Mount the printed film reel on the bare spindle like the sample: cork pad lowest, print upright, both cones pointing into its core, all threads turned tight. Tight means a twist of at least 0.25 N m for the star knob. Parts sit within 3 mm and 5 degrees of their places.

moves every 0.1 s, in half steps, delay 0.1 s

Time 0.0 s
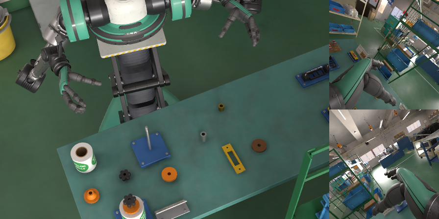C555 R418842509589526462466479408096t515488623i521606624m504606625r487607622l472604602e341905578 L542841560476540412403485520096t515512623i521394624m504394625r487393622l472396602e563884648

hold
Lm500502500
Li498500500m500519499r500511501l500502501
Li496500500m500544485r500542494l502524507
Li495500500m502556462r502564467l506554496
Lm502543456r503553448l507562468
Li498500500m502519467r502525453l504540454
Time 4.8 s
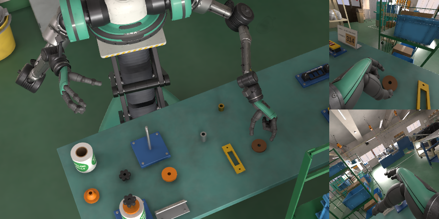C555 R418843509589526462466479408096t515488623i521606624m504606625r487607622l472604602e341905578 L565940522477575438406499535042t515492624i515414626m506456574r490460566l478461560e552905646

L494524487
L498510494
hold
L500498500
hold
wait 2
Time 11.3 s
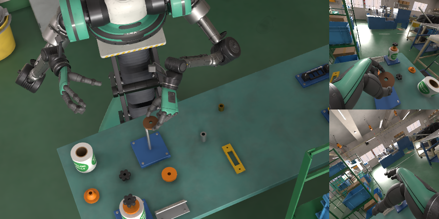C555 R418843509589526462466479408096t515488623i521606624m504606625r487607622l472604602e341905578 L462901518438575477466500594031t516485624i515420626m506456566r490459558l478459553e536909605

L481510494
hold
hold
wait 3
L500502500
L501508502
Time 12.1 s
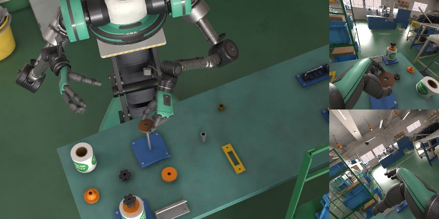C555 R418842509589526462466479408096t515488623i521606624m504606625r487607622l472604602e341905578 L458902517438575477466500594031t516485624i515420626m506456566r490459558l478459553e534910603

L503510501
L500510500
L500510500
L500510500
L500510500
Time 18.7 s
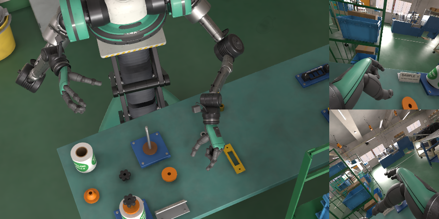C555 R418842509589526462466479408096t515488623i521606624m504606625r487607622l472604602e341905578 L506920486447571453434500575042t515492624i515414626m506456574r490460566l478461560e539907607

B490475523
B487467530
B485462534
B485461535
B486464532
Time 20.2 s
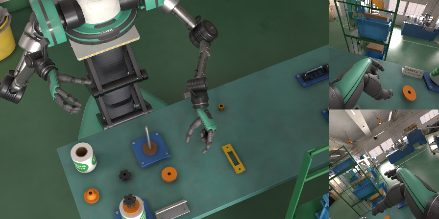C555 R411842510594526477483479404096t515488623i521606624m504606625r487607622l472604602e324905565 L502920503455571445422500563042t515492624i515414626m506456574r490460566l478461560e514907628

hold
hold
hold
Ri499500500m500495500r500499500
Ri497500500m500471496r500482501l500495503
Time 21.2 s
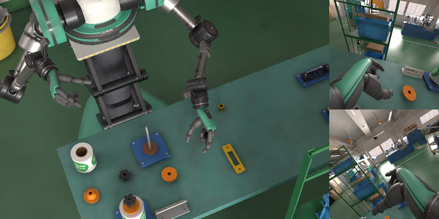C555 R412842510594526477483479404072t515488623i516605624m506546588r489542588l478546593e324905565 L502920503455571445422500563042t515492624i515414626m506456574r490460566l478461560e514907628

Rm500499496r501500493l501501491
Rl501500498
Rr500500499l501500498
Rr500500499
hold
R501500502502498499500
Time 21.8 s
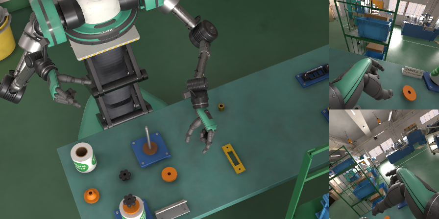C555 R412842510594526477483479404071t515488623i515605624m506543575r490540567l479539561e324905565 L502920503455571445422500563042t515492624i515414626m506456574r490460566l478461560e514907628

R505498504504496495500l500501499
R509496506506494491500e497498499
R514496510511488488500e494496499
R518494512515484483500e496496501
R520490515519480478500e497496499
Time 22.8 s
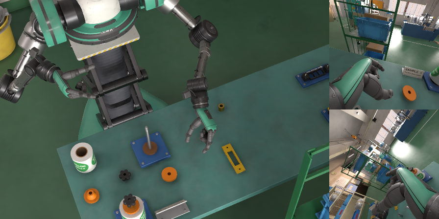C555 R420836518599491511512514402071t515488623i515605624m506543575r490540566l479539560e323904565 L502920503455571445422500563042t515492624i515414626m506456574r490460566l478461560e514907628

R502462513555466453500e493494500
R495456506560466450500e493496500
R486452497566466448500e493494500
R477450484571466444500e493494500
R468452471576464441500e494494502
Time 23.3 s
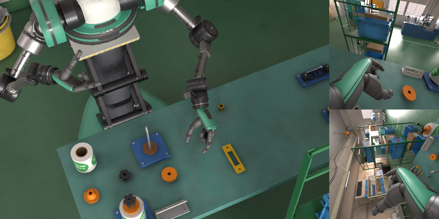C555 R418822520576438519555547431071t515488623i515605624m506543575r490540566l479539560e321902564 L502920503455571445422500563042t515492624i515414626m506456574r490460566l478461560e514907628

R458454456582464439500e494494502
R450462440587464439500e493492500
R444474425590466437500e493494500
R440488408593466434500e493494500
R437504400595466433500
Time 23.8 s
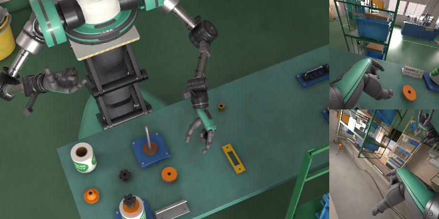C555 R403811502528409470595531494071t515488623i515605624m506543575r490540566l479539560e319900565 L502920503455571445422500563042t515492624i515414626m506456574r490460566l478461560e514908628

R438524395596468432500
R440544393598472431500
R444562396598474431500
R448578402595476430500e491490501
R456590414594480429500e496496501
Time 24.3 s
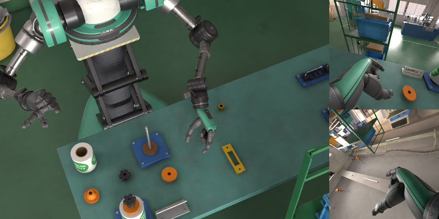C555 R385824471500461408588457518071t515488623i515605624m506543575r490540566l479539560e316897565 L502920503455571445422500563042t515492624i515414626m506456574r490460566l478461560e514907628

R464602425594484431500e496494501
R471608440590488434500e494492502
R477610455589490435500e494492502
R483610471587494439500e494494502
R487608485583498444500e494494502
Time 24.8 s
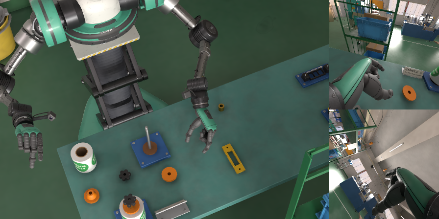C555 R377856453515542410543416468071t515488623i515605624m506543575r490540566l479539560e315895565 L502920503455571445422500563042t515492624i515414626m506456574r490460566l478461560e514907628

R491602497578500447500e496494501
R495594506574502452500e496496501
R498586516571502459500e497496499
R500576522566502465500e499498498
R502566528559502470500e500498500
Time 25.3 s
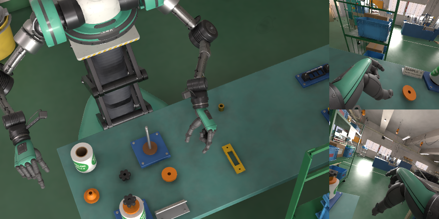C555 R377885456544578455509446416071t515488623i515605624m506543575r490540566l479539560e314894565 L502920503455571445422500563042t515492624i515414626m506456574r490460566l478461560e514907628

R503558529554502473500e500498500
R506546530548500477500e501498497
R505536528541500482500e501500497
R504526524534500486500e501500497
R502518521527498489500e502498499
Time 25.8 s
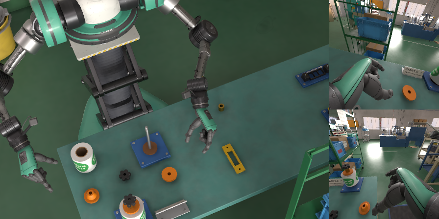C555 R379898465562578491501488401071t515488623i515605624m506543575r490540566l479539560e313894565 L502920503455571445422500563042t515492624i515414626m506456574r490460566l478461560e514908628

R503514515519498492500
R502506511509500496500
hold
hold
hold
hold
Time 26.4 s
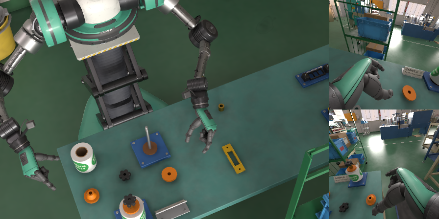C555 R380900468566575500501500400071t515488623i515605624m506543575r490540566l479539560e314894565 L502920503455571445422500563042t515492624i515414626m506456574r490460566l478461560e514907628

hold
R500500500502500499500
R504518499t500505502i500489502
R514550500t500511502i500483502
R523576501t500511501i500484501
R526590502t500512500i500490500
R528594503t500510500i500496500
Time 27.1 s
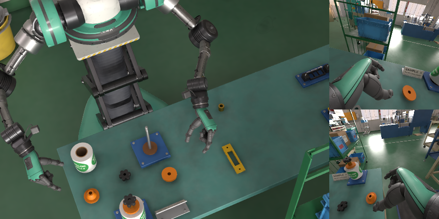C555 R382910468566575501501501400054t515497625i515590626m506543575r490540566l479539560e315898567 L502920503455571445422500563042t515492624i515414626m506456574r490460566l478461560e514907628

R527592504t500503500i500495500r500500499
R523578501t500516500i501481498m500500497r500500497l500500498
R517560500t500503500i499500500m500501500r500500499l500499500
R510538500500500500500t500513499i500493499m500500499r500500499l500500499
R504516502t500495500i500511501m500500501r500500502l500500501
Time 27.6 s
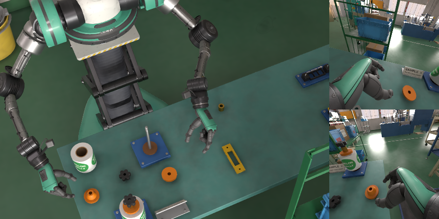C555 R389932468566575501501500400031t515512625i516575625m506543573r490540565l479539558e321907569 L502920503455571445422500563042t515492624i515414626m506456574r490460566l478461560e514907628

Ri500506500
Rt500493500m500500501r500500501
R500498500
hold
R504500499
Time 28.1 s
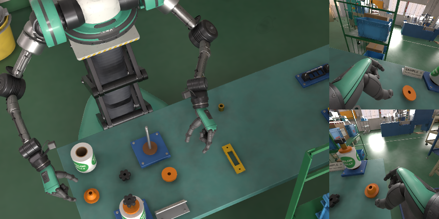C555 R389935468566575501501501400041t515508625i515585625m506543574r490540566l478539559e321907569 L502920503455571445422500563042t515492624i515414626m506456574r490460566l478461560e514907628

R527508496
R549518493
R550526495
R541528496
R532530500
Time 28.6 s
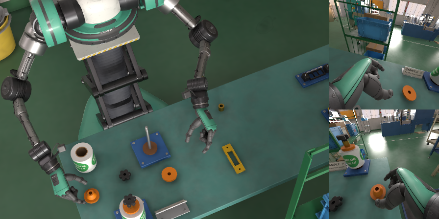C555 R399939467566575501501501400042t515507625i515585625m506543574r490540566l478539559e327910567 L502920503455571445422500563042t515492624i515414626m506456574r490460566l478461560e514907628

R521528503
R511518502
hold
hold
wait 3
R500502500
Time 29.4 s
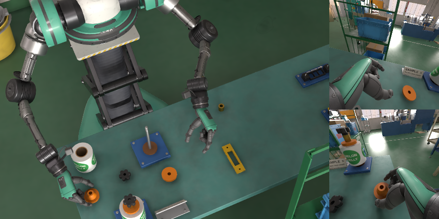C555 R403944467566575501501501400042t515507625i515585625m506543574r490540566l478539559e331912567 L502920503455571445422500563042t515492624i515414626m506456574r490460566l478461560e514907628

R500506500
R500508500
R500508500
R501508502
R501508502
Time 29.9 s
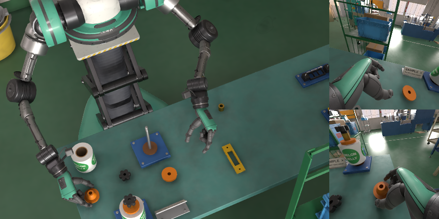C555 R403945467566575501501501400042t515507625i515585625m506543574r490540566l478539559e331912567 L502920503455571445422500563042t515492624i515414626m506456574r490460566l478461560e514907628

R500500500
hold
R500500500
hold
hold
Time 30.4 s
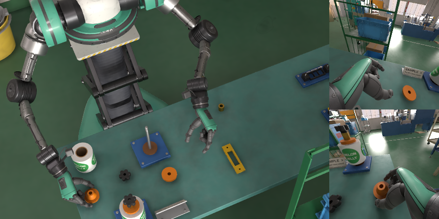C555 R403946467566575501501500400042t515508624i515586625m506543574r490540566l478539559e331912567 L502920503455571445422500563042t515492624i515414626m506456574r490460566l478461560e514907628

hold
Rt500502500
Rt500506500i500495500
hold
Ri500495500
Rt500503500i500495500
Rt500503500i500495500
Ri500495500
Rt499500500i500499500
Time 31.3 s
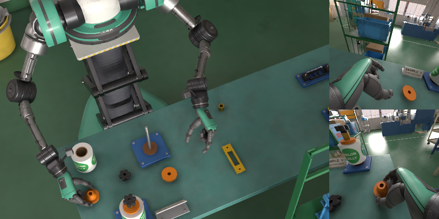C555 R403946467566575501501500400033t516513625i515580626m506543574r490540566l478539559e331912567 L502920503455571445422500563042t515492624i515414626m506456574r490460566l478461560e514907628

Rt500506499i500494499m500500499r500500499l501500499
Rt500511499i500489499m500500497r500500497l501500497
Rt501513498i501487498
R498502501t500514498i501486498m500500497r500500497
Rm500500497r500500497l501500498
Rm500500497l501500498
Rm500500497r500500497l500500498
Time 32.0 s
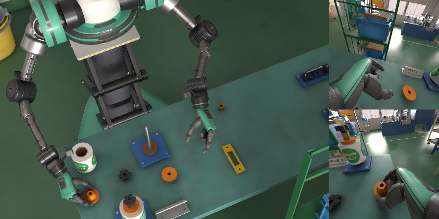C555 R402946467566575501501500400031t516515624i516579625m506544570r490540562l479539556e331913567 L502920503455571445422500563042t515492624i515414626m506456574r490460566l478461560e514907628

R500502500m500500497r500500497l500500498
hold
Rm500500497r500501497l500501498
hold
Rm501500497l500501498
R500496500
R500488500m500501498r499501499l500501499
R501468502
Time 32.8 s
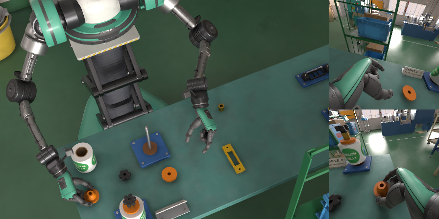C555 R402946467566575501501501400031t515515624i515578625m507544564r491541557l479541552e331912567 L502920503455571445422500563042t515492624i515414626m506456574r490460566l478461560e514907628

R502448503
R514438517500498500500t501513498m500501500r500502499
R533436538
R548438557500496500500
R554440565
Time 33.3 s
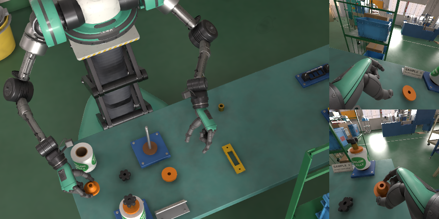C555 R406933471566575502502501400032t515515624i515578625m506545563r490543556l478541551e329911567 L502920503455571445422500563042t515492624i515414626m506456574r490460566l478461560e514907628

R555440567500496500500
R555442567500494500500
R557442566
R558442567501496497500
R556440568501496497500
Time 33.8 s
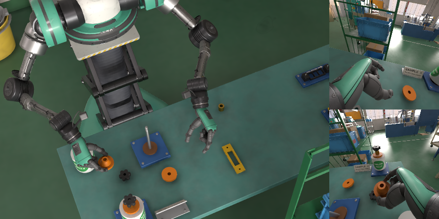C555 R421917489566575504505500400032t515515624i515578625m506545563r490543556l478541551e329912568 L502920503455571445422500563042t515492624i515414626m506456574r490460566l478461560e514907628

R555442567500494500500
R554444565
R552446562500496500500
R545452552
R534464540502496499500e527492479
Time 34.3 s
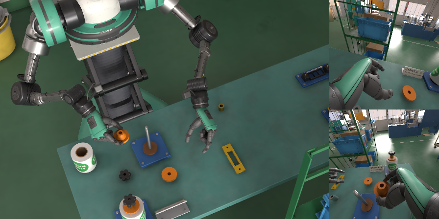C555 R436902507566575506509500400032t515515624i515578625m506545563r490543556l478541551e337913564 L502920503455571445422500563042t515492624i515414626m506456574r490460566l478461560e514907628

R519478524
R507490510
Rt502513498
hold
hold
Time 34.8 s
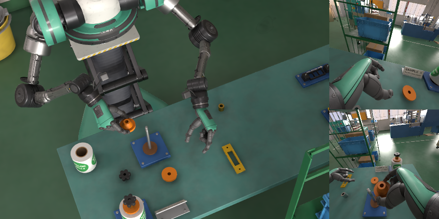C555 R441896513566575507510501401032t515515624i515578625m506545563r490543556l478541551e341912561 L502920503455571445422500563042t515492624i515414626m506456574r490460566l478461560e514907628

R518502502
R545508506
R561512507
R559512508
R549512508
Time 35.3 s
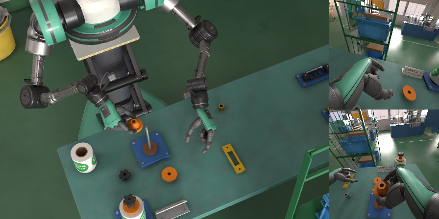C555 R449898514566575508510501401032t516515624i515578625m506545563r490543556l478541551e348912559 L502920503456571445422500563042t515492624i515414626m506456574r490460566l478461560e514907628

R535516505
R521512503
hold
R501500502
R500500500
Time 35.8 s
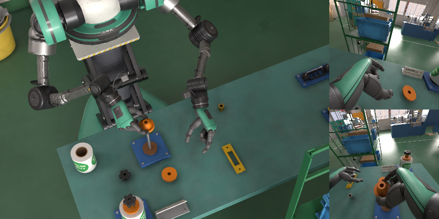C555 R458901515566575507510501401032t516515624i515578625m506545563r490543556l478541551e355914559 L502920503455571445422500563042t515492624i515414626m506456574r490460566l478461560e514907628

hold
R498502501
R498506501
R498508501
R500510500
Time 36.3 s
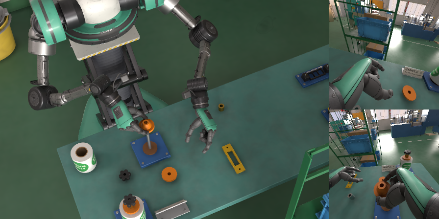C555 R457902515566575507510501401032t516515624i515578625m506545563r490543556l478541551e354914559 L502920503455571445422500563042t515492624i515414626m506456574r490460566l478461560e514907628

R500510500
R500510500
R498510501
R498510501
R501510502
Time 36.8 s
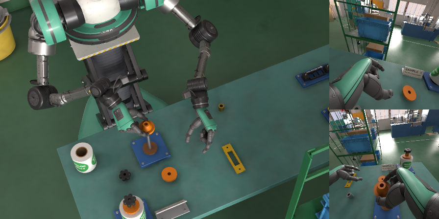C555 R457905515566575507510501401032t516515624i515578625m506545563r490543556l478541551e353915561 L502920503455571445422500563042t515492624i515414626m506456574r490460566l478461560e514907628

R501510502
R500510500
R500510500
R498510501
R498510501t500514498
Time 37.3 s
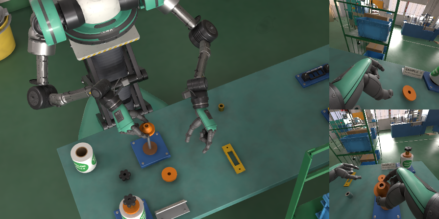C555 R457908515566575507510501401032t516515624i515578625m506545563r490543556l478541551e353916562 L502920503455571445422500563042t515492624i515414626m506456574r490460566l478461560e514907628

R500508500
hold
hold
R500500500
R501512502
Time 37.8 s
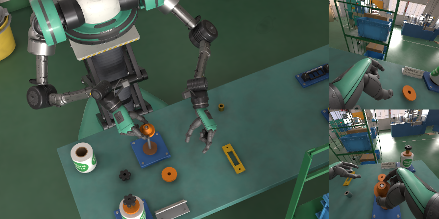C555 R457910515566575507510501401032t515515624i515578625m506545563r490543556l478541551e352916563 L502920503455571445422500563042t515492624i515414626m506456574r490460566l478461560e514907628

R501528502
R500546500
R500556500e482510517
R501560502
R501562502
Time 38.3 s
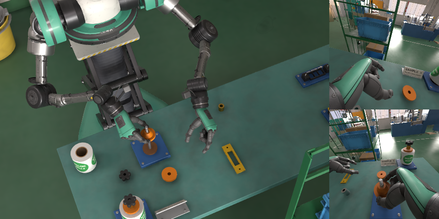C555 R457919515566575507510501401032t515515624i515578625m506545563r490543556l478541551e350919566 L502920503455571445422500563042t515492624i515414626m506456574r490460566l478461560e514907628

R499562503
R498560501
R500552500
R501542502
R501532502
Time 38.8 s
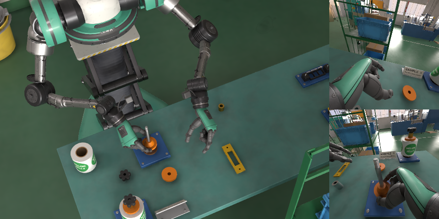C555 R457935515566575507510501401032t515515624i515578625m506545563r490543556l478541551e347922571 L502920503455571445422500563042t515492624i515414626m506456574r490460566l478461560e514907628

R501524502
R501512502
Rt502513499
hold
hold
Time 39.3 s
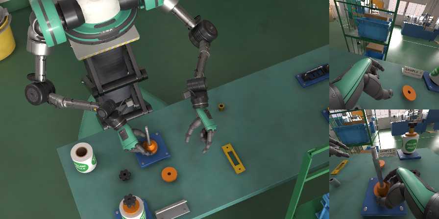C555 R457940515566574507510500401032t515515624i515578625m506545563r490543556l478541551e347923573 L502920503455571445422500563042t515492624i515414626m506456574r490460566l478461560e514907628

Rt500507499i500493499
R501502502t499500500i500501500
R501500502t500499500
Rt500498500i500501500
R500498500t500498500i500501500
Rt500497500i500502500
Rt500495500i500506500m500499504r500498504l500500502
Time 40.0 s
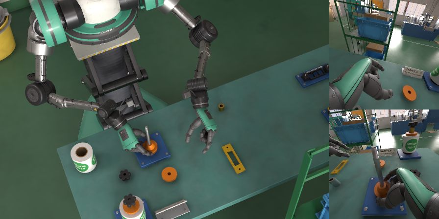C555 R458940516566575507510501401035t515513624i515581625m506545563r490543556l478541551e347923573 L502920503455571445422500563042t515492624i515414626m506456574r490460566l478461560e514907628

Ri500505500m500498507l500499503
Ri500503500m500498507r500498507l501498506
Rm500499507
R493496500t500495500i500504500m500500505r500500504l500500503
R480490499t500490500i500509500r500500502l500500502
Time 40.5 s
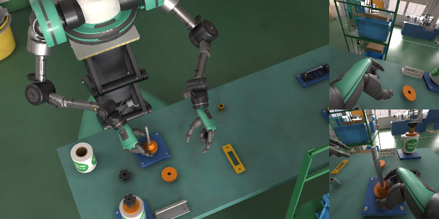C555 R457940516566575507510501401041t515508624i515586625m506543572r490541563l479539557e347923573 L502920503455571445422500563042t515492624i515414626m506456574r490460566l478461560e514907628

R462476497t500485500i500514500r500500502l500500502e463484491
R442460493t500484499i500514499r500500502
R426446490i500510499
R414444491500502500500r500499501
R408444490500506500500
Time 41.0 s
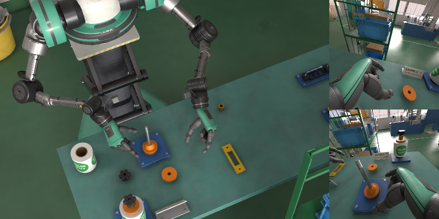C555 R443930514566574507510500400070t515489623i515604624m506543574r490541565l478539559e335918572 L502920503455571445422500563042t515492624i515414626m506456574r490460566l478461560e514907628

R403448489500508500500
R399454486500508500500
R396460486500508500500e411430522
R394470487502508499500
R394480487502508499500
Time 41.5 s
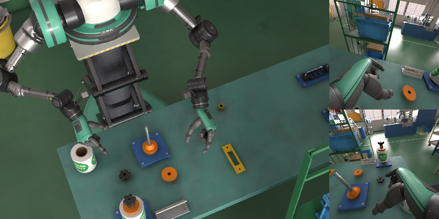C555 R415918510567574501502500400070t515488623i515603625m506543574r490540566l479540559e313904576 L502920503455571445422500563042t515492624i515414626m506456574r490460566l478461560e514907628

R397486488500508500500e440448558
R394492487501508502500e465496577
R392498487501510502500e480518584
R393502485500510500500e488518578
R406504486500508500500e494514562
